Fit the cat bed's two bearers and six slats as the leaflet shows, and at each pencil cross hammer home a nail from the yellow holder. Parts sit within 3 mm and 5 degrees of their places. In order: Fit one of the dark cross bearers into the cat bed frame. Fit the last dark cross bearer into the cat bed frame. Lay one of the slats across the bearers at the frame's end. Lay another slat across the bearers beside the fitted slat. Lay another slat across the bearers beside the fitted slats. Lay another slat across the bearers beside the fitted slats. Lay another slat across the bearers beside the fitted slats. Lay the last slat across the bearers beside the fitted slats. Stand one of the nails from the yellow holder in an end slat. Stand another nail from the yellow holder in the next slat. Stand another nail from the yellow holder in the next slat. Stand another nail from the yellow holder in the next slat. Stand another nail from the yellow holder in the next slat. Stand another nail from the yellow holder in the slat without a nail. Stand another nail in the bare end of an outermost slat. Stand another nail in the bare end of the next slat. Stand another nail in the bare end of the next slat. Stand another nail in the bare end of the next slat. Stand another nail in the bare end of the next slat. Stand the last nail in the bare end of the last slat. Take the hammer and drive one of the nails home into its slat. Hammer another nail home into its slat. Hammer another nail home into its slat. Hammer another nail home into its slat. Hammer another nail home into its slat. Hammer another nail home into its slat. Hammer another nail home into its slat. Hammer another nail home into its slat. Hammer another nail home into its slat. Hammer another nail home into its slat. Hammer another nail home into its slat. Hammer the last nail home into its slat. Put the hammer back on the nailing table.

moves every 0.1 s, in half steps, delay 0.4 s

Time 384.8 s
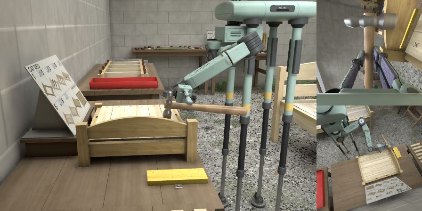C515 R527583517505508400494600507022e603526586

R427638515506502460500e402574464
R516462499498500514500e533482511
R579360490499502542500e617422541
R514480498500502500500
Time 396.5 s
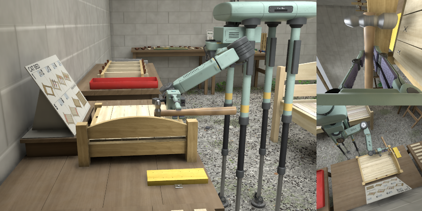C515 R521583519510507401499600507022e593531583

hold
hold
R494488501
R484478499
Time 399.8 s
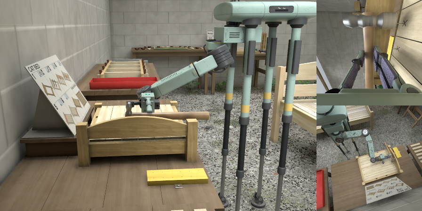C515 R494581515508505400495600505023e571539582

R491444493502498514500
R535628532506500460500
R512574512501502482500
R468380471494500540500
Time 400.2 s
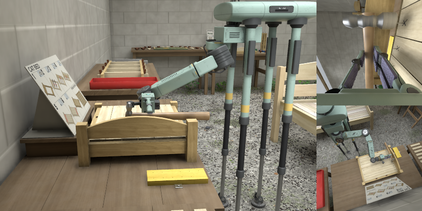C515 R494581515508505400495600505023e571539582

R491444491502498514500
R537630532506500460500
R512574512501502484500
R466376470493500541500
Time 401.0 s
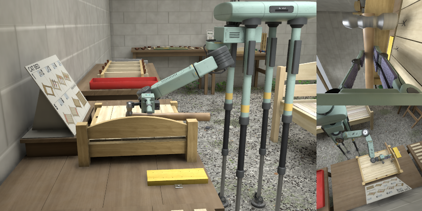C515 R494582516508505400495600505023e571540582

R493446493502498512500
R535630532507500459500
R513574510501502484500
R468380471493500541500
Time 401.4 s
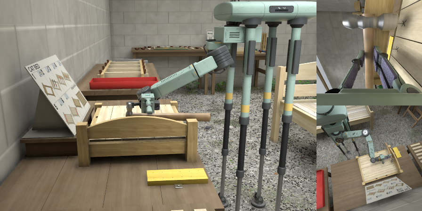C515 R494582515508505400494600504023e571539582

R493448493502498512500
R535628532507502459500
R512572512501502482500
R466368470493500543500
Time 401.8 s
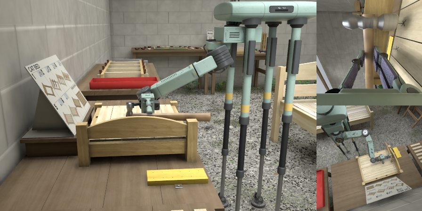C515 R494582515508505400494600504023e571539582

R475378490502498525500
R509528532507500471500
R519608535503502456500
R510568516
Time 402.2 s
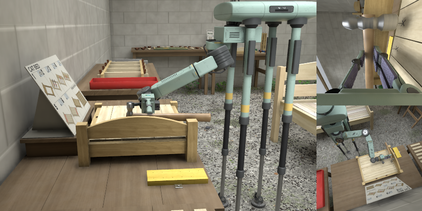C515 R494582515507505400495600504023e571539582

R505526505
hold
hold
hold
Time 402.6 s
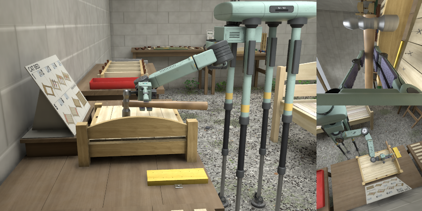C515 R492575517508506401498600506022e570535583

R502498500500500500500
hold
R497486495499498506500
R480422473497490532500
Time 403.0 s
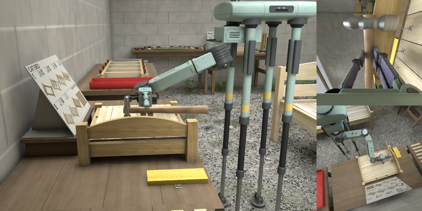C515 R492578518508507401499600506022e570537583

R468384456496482548500
R504518490501486504500
R539666535505496454500
R512564512499502484500
R466368470493500541500
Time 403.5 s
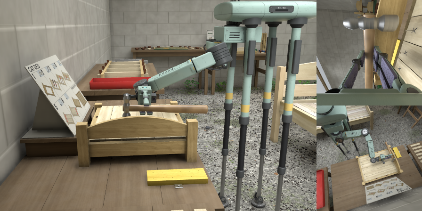C515 R491573515511507401491599506022e569536583

R489444490502498512500e499472504
R535630534507500459500
R510568512501502484500
R468376471494500540500
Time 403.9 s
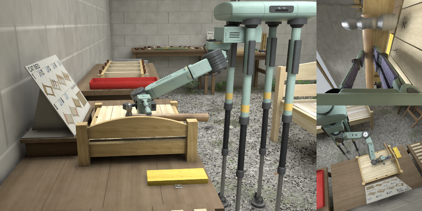C515 R493583515517505402495600505022e565542583

R491444493502498512500
R533628534506500460500
R508568511501502484500
R468374471494500540500
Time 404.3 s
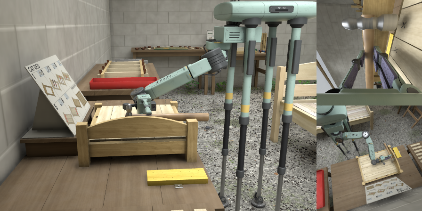C515 R493583515517505402494600504022e565542583

R493446493502500512500
R533626532506502460500
R510574512501502482500
R466376470494500540500
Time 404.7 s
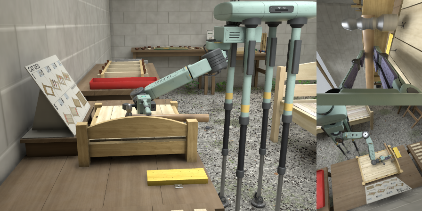C515 R492583515517505402494600505023e565542583

R491444493502498514500
R535624532506500462500e494536497
R510572512501502482500e500516498
R468380471494500538500
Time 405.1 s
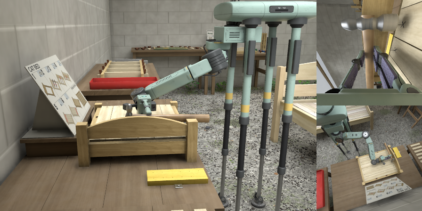C515 R493583515516505402495600505023e565543583

R493448493500498512500
R535626532504500460500
R510574512501502482500
R466376470493500541500
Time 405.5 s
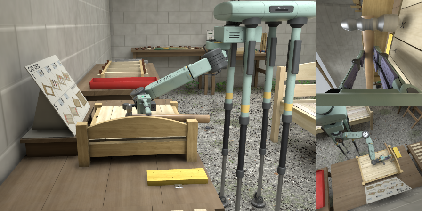C515 R492583515516506402495600505023e565542583

R493448493504498513500
R535630534506500460500
R510572512501502482500
R468380471494500540500
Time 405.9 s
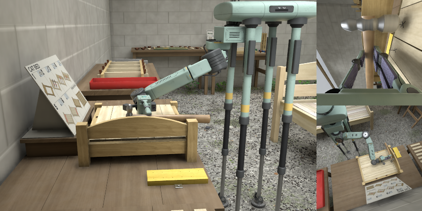C515 R492583515517505402495600504023e565542583

R495450493502498512500e502478502
R535634534506502460500e492540497
R509568509499502484500e500518498
R468368471494500540500
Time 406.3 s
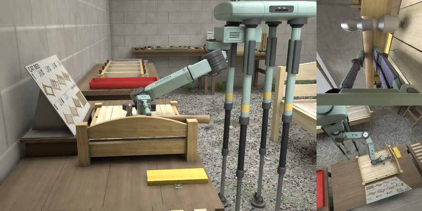C515 R492583515517506402495600505023e565543583

R482376489502498523500
R517530531506500473500
R521612536503502458500
R510572516499500480500
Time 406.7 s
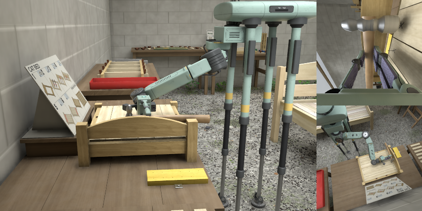C515 R492584515516505401495600504023e564542583

R505524505
R504510503502500500500
hold
hold
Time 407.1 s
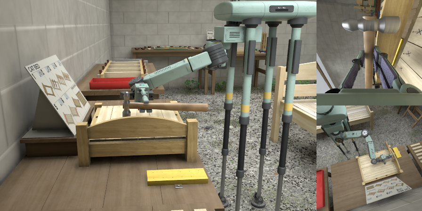C515 R491577517517506402497600506022e565538583

hold
R514500502500498500500
R528500504500494500500
R548500506500490500500
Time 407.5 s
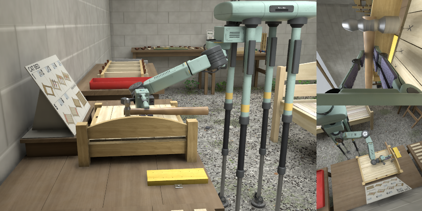C515 R492580517517507402499600507022e564540583

R560500507500488500500
R556502505500490500500
R540500504498492500500e514484500
R520500501e502484502
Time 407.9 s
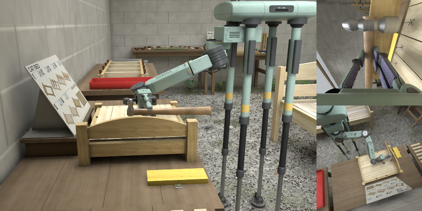C515 R496580518520507402499600507022e566540583

hold
hold
hold
R559434487498500528500
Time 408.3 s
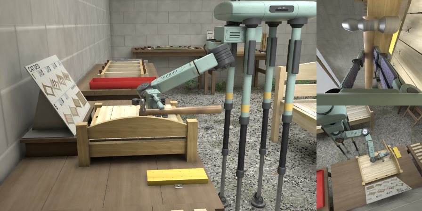C515 R506581519526507404499600507022e571538582

R599398475495500546500
R537494484498500510500
R420650506503500458500
R429606511501500470500
R551414498496500528500
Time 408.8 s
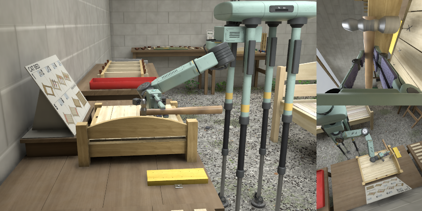C515 R508578519525508404494600507022e575535582

R584384493
R484530501502502486500
R405648513507502455500
R485516504501500496500
